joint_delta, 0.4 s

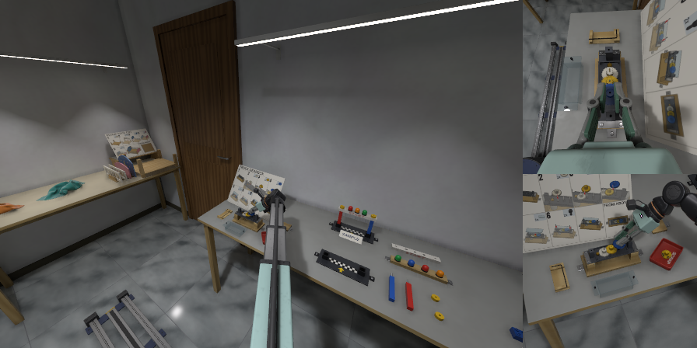R joints 63 92 148 148 45 -71 110, 564 -675 111, 75 -1 -66, -1 -100 0, 13. Torso joints 506. Camera 5 92 771, 49 -77 -40, -84 -54 0

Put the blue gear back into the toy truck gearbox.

R500491500500502506493487
